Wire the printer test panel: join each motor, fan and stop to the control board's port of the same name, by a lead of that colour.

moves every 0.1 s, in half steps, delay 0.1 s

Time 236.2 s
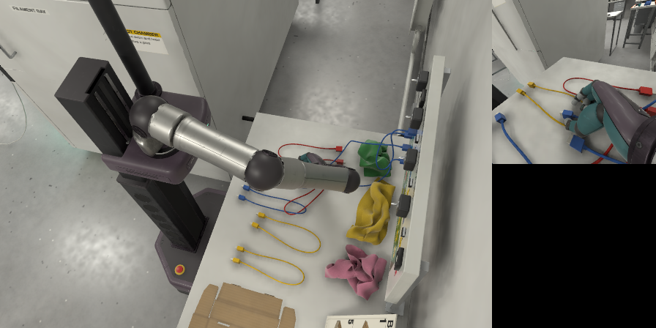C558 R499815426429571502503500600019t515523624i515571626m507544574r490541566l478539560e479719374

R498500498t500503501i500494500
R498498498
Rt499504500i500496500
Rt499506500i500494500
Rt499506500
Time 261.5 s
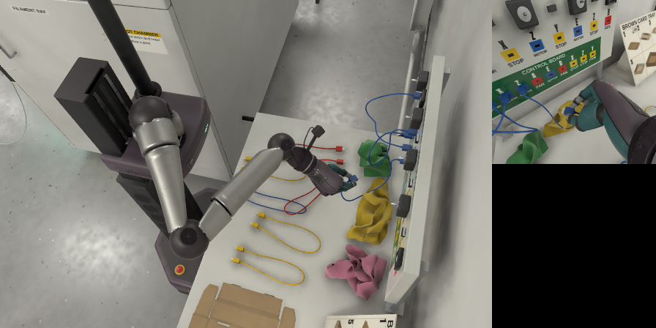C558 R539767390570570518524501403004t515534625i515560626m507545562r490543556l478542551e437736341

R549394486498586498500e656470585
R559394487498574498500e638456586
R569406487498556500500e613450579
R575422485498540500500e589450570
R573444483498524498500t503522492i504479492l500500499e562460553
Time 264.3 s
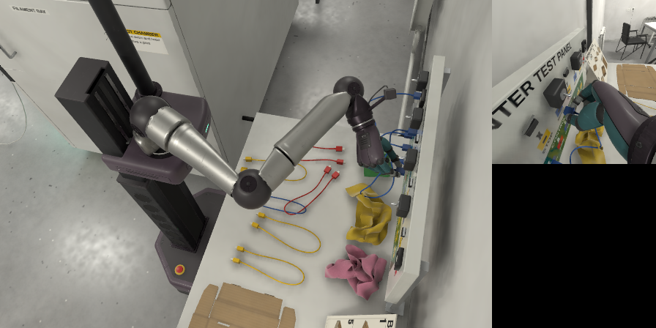C558 R565741381565572477471496405005t516533625i516561626m507545562r490543556l478542550e471722364

Rm500500501
hold
R500498498
Rt502509498i502489497r500500501
hold
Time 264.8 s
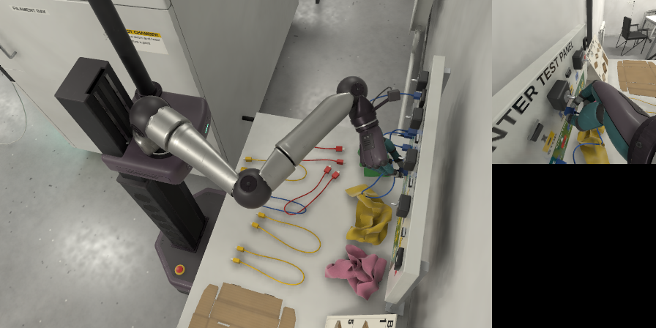C558 R566741381566572479470501405005t514533625i515562626m507545563r490543556l478542551e471722364

Rt503511497i502488496
Rt502513496i502486496r499500499
Rt502515495i502485495
Rt503517494i503484494
Rt503518494i503481493m500500499
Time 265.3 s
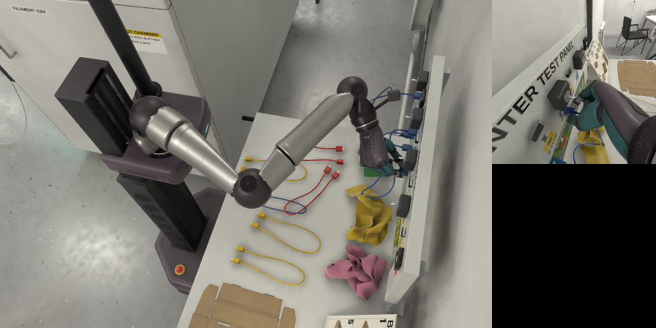C558 R566741381566572480470501405004t515534625i515561626m507545563r490543556l478542551e471722364

R504500498498502500500
R508500498496506500500
Rl500500499
hold
hold
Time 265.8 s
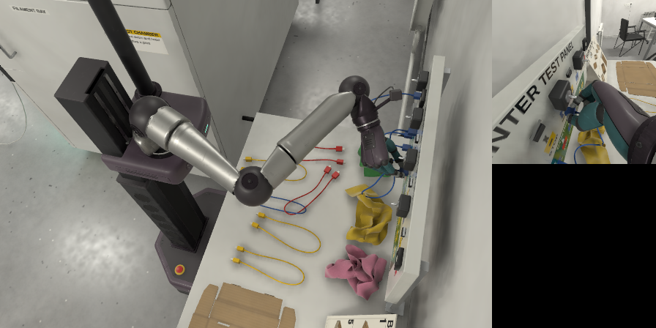C558 R566741381565572477467499406004t513534624i515561626m507545562r490543556l478542551e473721365

R504500500500500500500
hold
hold
R506500498504500498500t506520493i504478492
R508500498508500498500t507523491i505476490
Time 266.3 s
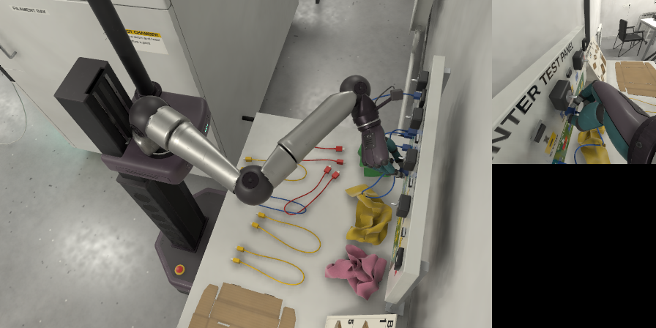C558 R566741381565572477467499406004t513534624i515561626m507545562r490543556l478542551e473721366

R510500496i505475490
R512500497504500498500
R512500499
R512500499500502498500
hold
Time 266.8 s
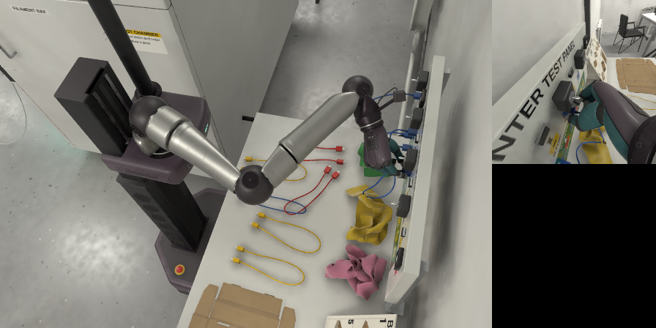C558 R568741380565573479466503406003t514535624i515561626m507545562r490543556l478542551e473721366

hold
R502500498500496498500
R496500500500494498500
hold
R498500500500496500500
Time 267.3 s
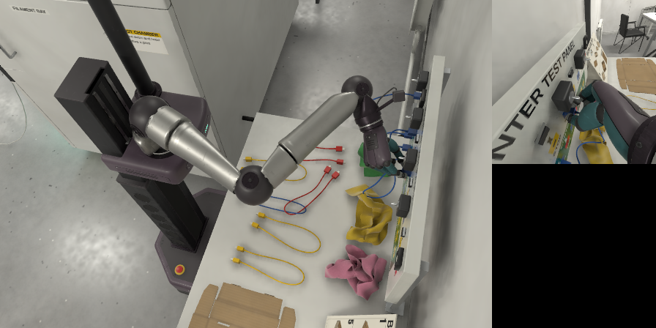C558 R568741381566572479468503405004t515534624i515561626m507545562r490543556l478542551e473721365

hold
hold
hold
R498498500
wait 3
Rt503514496i503485495
Rt500502499i500497499
Rt500498500i500502500
Rt500496500i499503500
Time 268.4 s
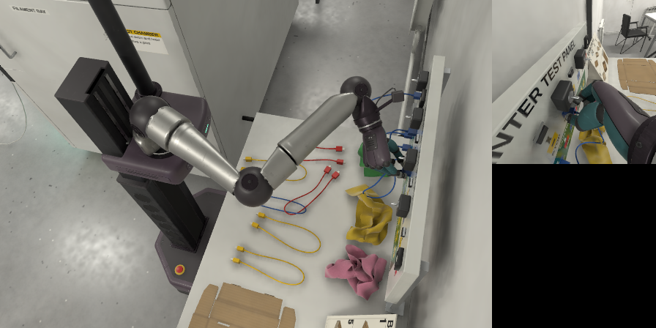C558 R567741381566572480469503405005t515533625i515562626m507545562r490543556l478542551e472721365

Rt500493500i499507500m500500502r500499502l500499501
Rt500491500i499509499r501497503l501497503
Ri500506499m500499507r500498506l500499504
Ri500502500m499498508r500499504l501499503
Rt500499500m499499508r500500503l501500505
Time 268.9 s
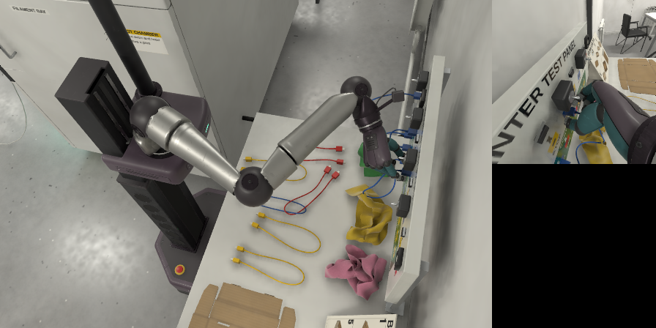C558 R568741381566572480469503405019t515523625i515571625m507544567r490540560l478540554e472721365

Ri500499500r500500502
Rr500500502l500500504
Rm500500501r500500502l500500502
R492494500m500500501r500500502
R484482503r500500502
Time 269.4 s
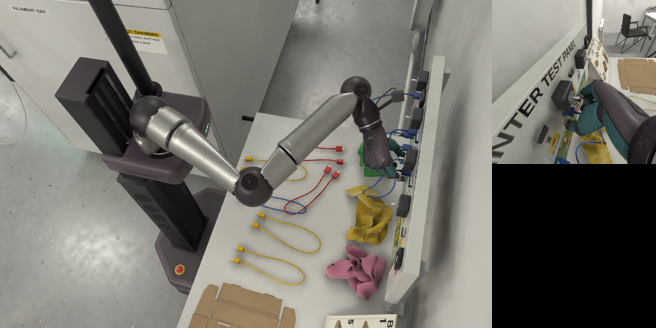C558 R567741381566572480469503405019t515523625i515571625m506543573r490540564l478539559e472721365

R468468509500496500500
R447458514500488500500e472478465
R423456521500476498500e449452440
R395456531500462498500
R374466544500452500500
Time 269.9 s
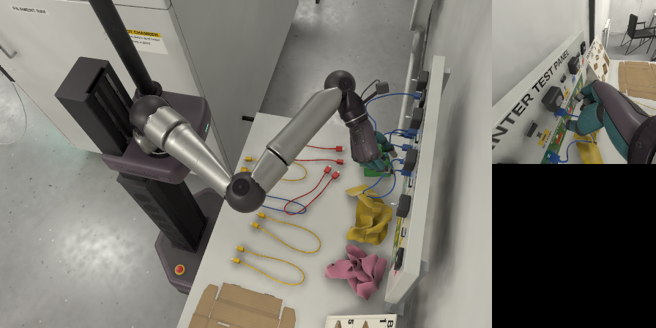C558 R556733385569571488480503402019t515523625i515571625m506543574r490540566l478539559e464715356

R363486556500444500500e383380419
R369514564500440500500e381386429
R377550569500438502500e389432439
R395582573502438502500e412518452
R419604570502440500500e428554461
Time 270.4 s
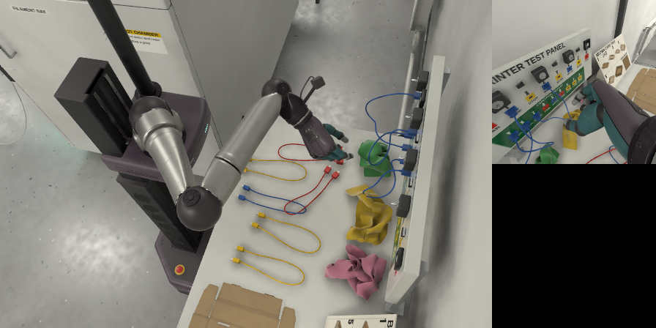C558 R529738399568571518523502403019t515523625i515571625m506543574r490540566l478539559e442702341

R439620565500446500500e443568467
R455632556500450500500e453572476
R468638549500454500500
R476644539500458498500e459578486
R483648531500460498500e460582492
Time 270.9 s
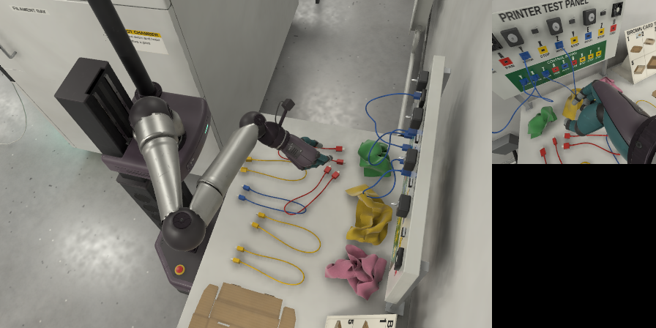C558 R519766412557571541557501418019t515523625i515571625m506543574r490540566l478539559e432717336

R489652522500462498500e460582496
R493648514498466498500e466576500
R496634506498472500500e474566505
R496614502498476500500e478556507
R498592500500482500500
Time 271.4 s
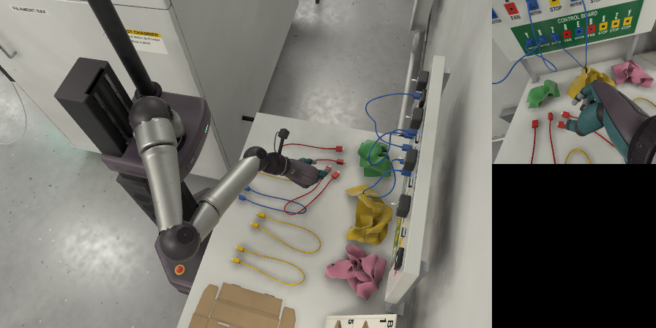C558 R518796416547571553575500434019t515523625i515571625m506543574r490540566l478539559e425733336

R500570500500488500500
R500544500500494500500
R500522500
hold
hold
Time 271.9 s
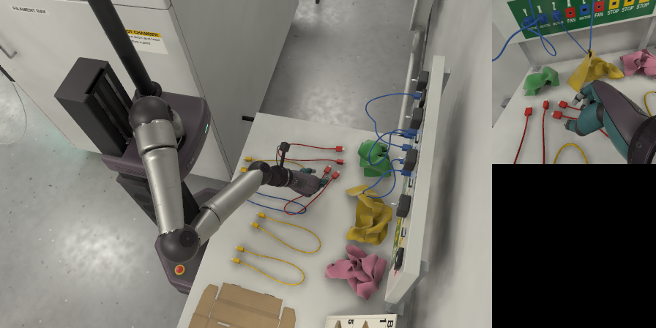C558 R518806416544571556579500438019t515523625i515571625m506543574r490540566l478539559e424738337

hold
R511508525
R522516545500498500500
R527524557498496500500e565526529
R524526547e565512527
R513528531e551502520
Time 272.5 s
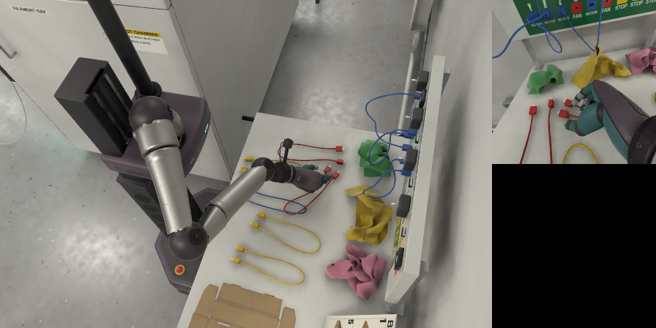C558 R521809422543571556580500439019t515523625i515571625m506543574r490540566l478539559e433742341

R505530512e533498514
R504526500e522498509
R506520494e518492505
R506512494e514492503
Re508494500
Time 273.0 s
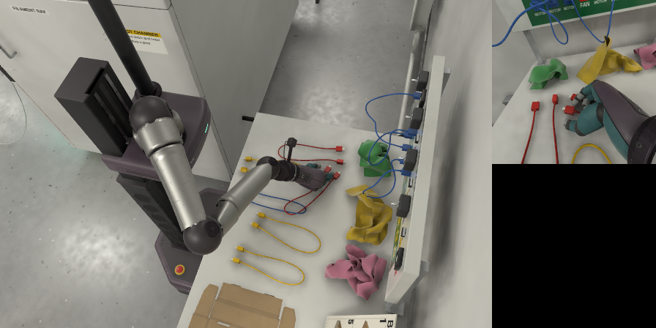C558 R524815424543571556580500440019t515523625i515571625m506543574r490540566l478539559e438741343

hold
hold
hold
Rt499506500i500495500
hold
Rt499506500i500494500
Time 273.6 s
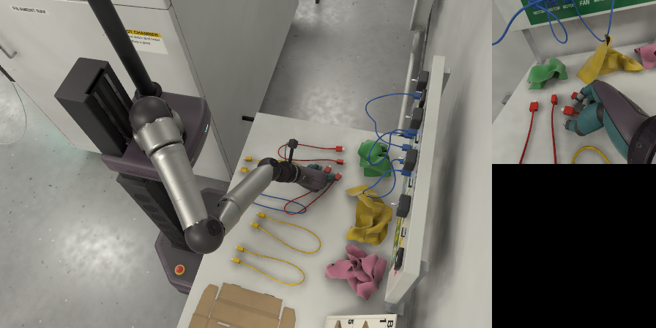C558 R524815424543571556580500440016t516525625i515569626m506543574r490540566l478539559e439740343

Rt499506500i500494500
Ri500494500
Rt499506500i501494500
R498496500t499506500i501494500
R498484500t499506498i501494498
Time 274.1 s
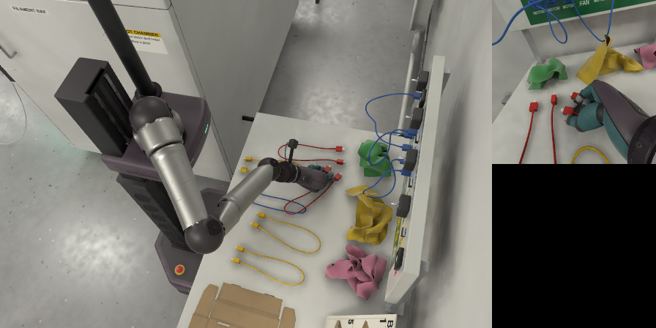C558 R524815424543571556580500440006t516531625i516562626m506543574r490540566l478539559e439740343

R500468500t500513495i502486495m500500498r500501498l501500498
R500440502t501514495m500500497r500500497
R498424502t501512496i501490496m500500497r500500497l501500497
R498436502m500500497r500500497
Rt501511497m500500497r500500497l501500498
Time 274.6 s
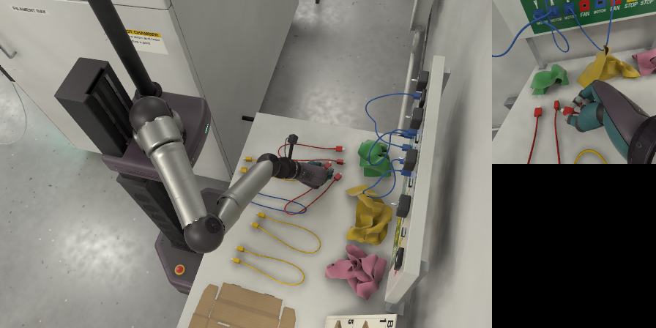C558 R524805424543571556580500440004t516533624i516561625m506544571r490540563l479539557e440731341

Ri502489497m500500497r500500497l500500498
hold
Rm500500497r500501497l500500498
R496494498
R491468486502498498500m500500497r500501498l500501498
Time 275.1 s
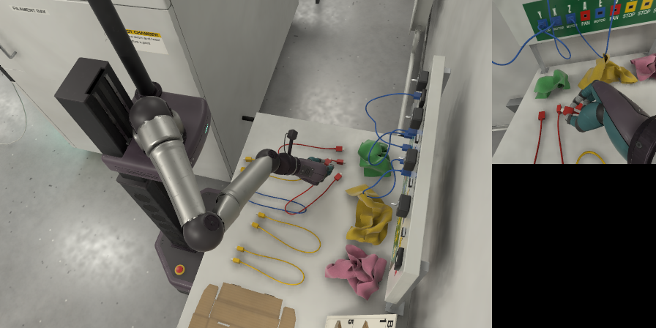C558 R524803424543571556580500440004t516533624i516561626m506544567r490541559l479539554e441730341

R483436469502496496500e459446474
R472402451502494494500m500501497r499501499e430414461
R461380440502492492500
R453370432502490492500t502511497r500501499l500501499
R447368428500488492500t502513496i501487496r500501499
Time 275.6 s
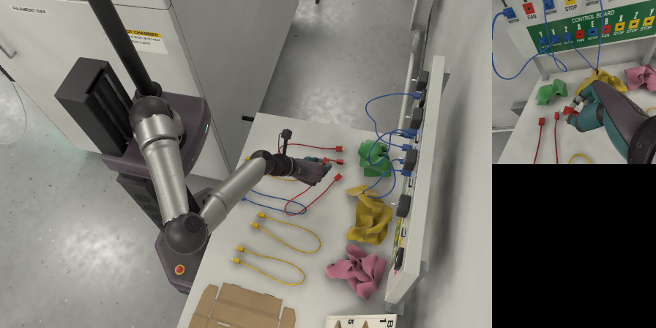C558 R519785416543569558582498443005t516533624i516561626m506545563r490542557l478540552e426711334

R447370424500488492500t502516495i502485495l500501499
R448372420500488494500t502518494i503482494r500501499
R450374416500488496500t502520493i503480493
R450376412500488498500t503522492i504478491
R450378412500488500500t502523491i504477490
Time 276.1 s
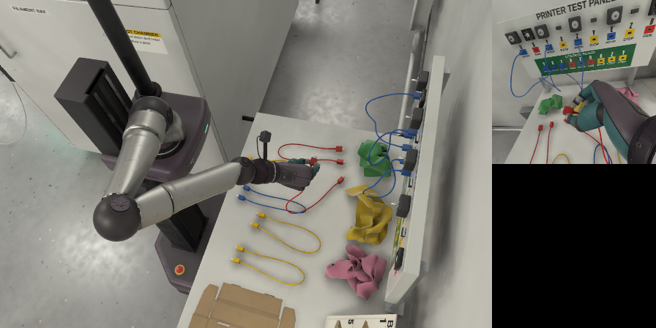C558 R508757398541567562586494450004t516533624i515560626m506545563r490543556l478542551e396679338

R450376414500490502500
R452372418500490506500t503523491
R455368426500492506500
R466360444500492508500t508522491i496477489
R479354467500492508500t509522492e473408607
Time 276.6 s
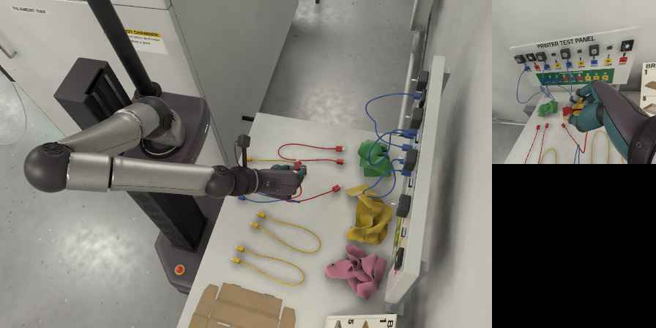C558 R497727379534569564590496456002t513535624i523559626m506545563r490543556l478542551e374656359

R496362494498492508500t510522491e496416598
R507378516500494506500
R513398529500496504500i500478490
R513418531
R509448522
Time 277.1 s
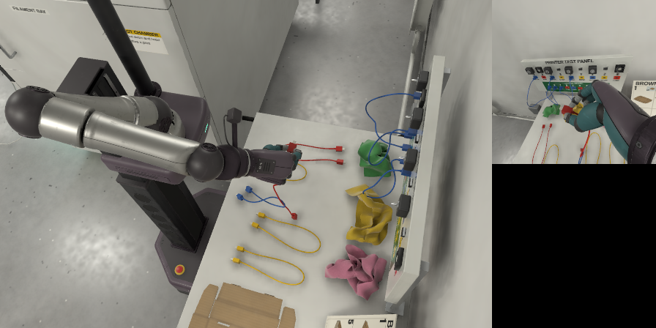C558 R497701381528571564591500459003t522534624i516560625m506545563r490543556l478542551e374642377

Rt499523491i504479491
Rt497519493i503482493
Rt496512497i501489496
Rt496509498i501490497
hold
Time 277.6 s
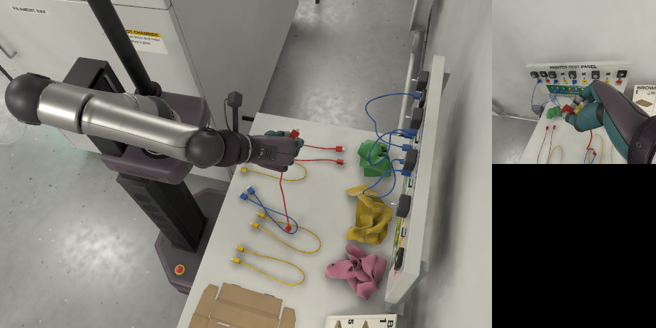C558 R498698382528571565591500459005t520533625i515560625m506545563r490543556l478542551e375641379

Rt498510497
hold
hold
hold
hold
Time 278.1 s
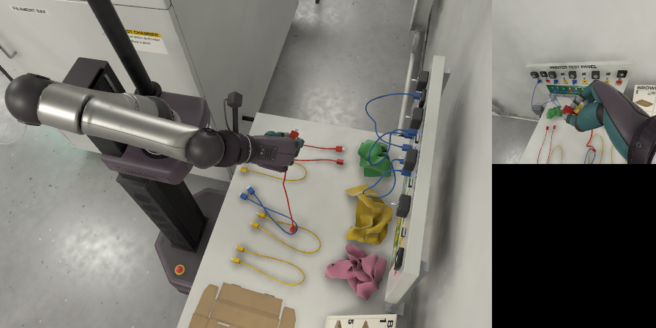C558 R498698382528571565591500459005t519533625i515561626m506545563r490543556l478542551e375641378

hold
hold
hold
hold
hold
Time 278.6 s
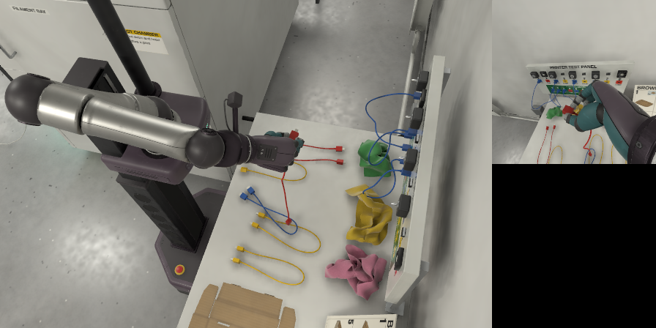C558 R498698382528571565591500459005t519533625i515561626m506545563r490543556l478542551e375641378

hold
hold
Rt499510497
hold
hold
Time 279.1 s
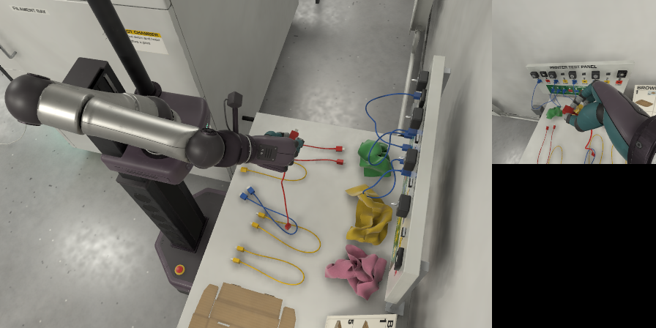C558 R498698382528571565591500459005t518533625i515561626m506545563r490543556l478542551e375641378

hold
hold
hold
hold
Rt499510497i502489496
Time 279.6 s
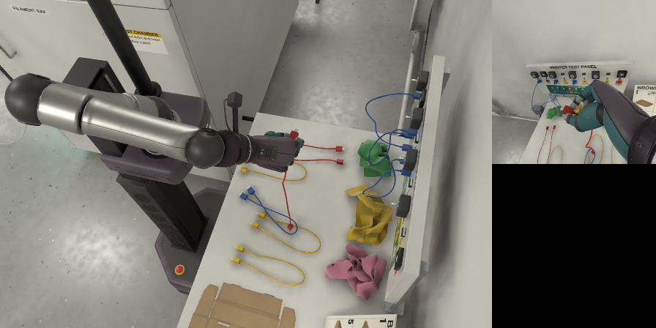C558 R498698382528571565591500459005t518533625i515561626m506545563r490543556l478542551e375641378

hold
hold
hold
hold
hold
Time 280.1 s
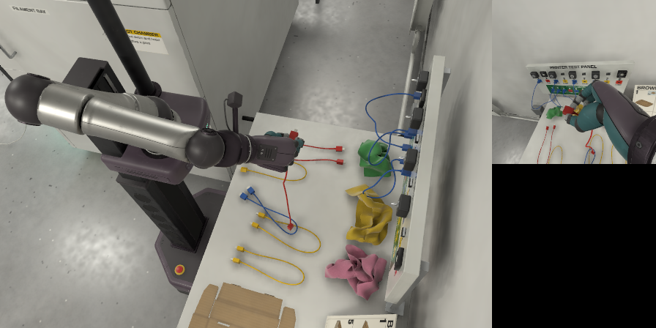C558 R498698382528571565591500459005t517532625i516560625m506545563r490543556l478542551e375641378

hold
hold
hold
hold
hold
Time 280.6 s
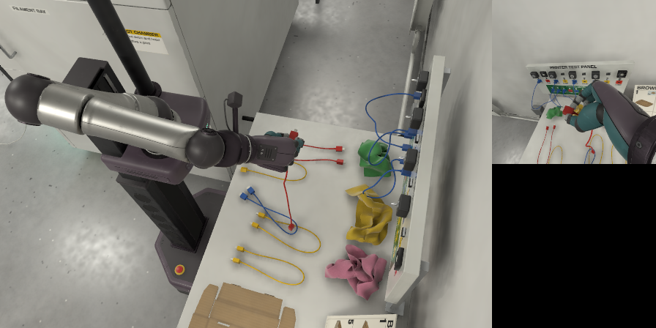C558 R498698382528571565591500459005t517532625i516560625m506545563r490543556l478542551e375641378

hold
hold
hold
hold
hold
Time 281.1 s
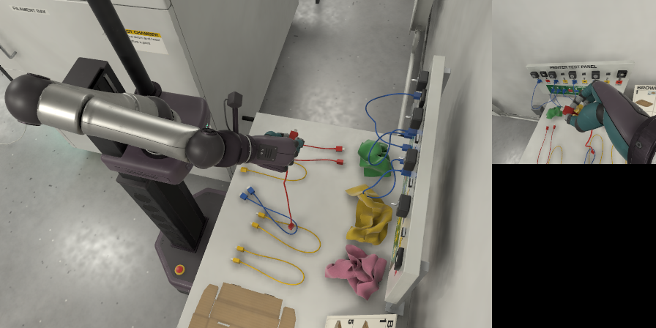C558 R498698382528571565591500459005t517532625i516560625m506545563r490543556l478542551e375641378

hold
hold
hold
hold
hold
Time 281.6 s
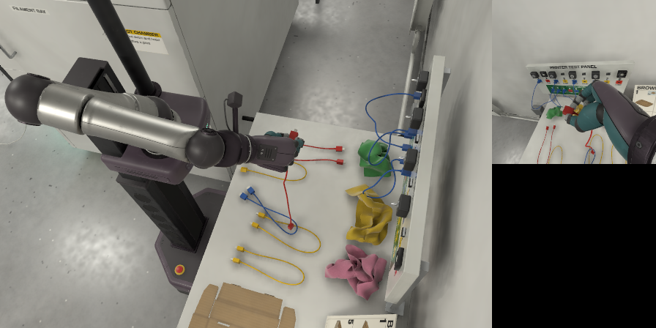C558 R498698382528571565591500459005t517532625i516560625m506545563r490543556l478542551e375641378

hold
hold
hold
hold
hold
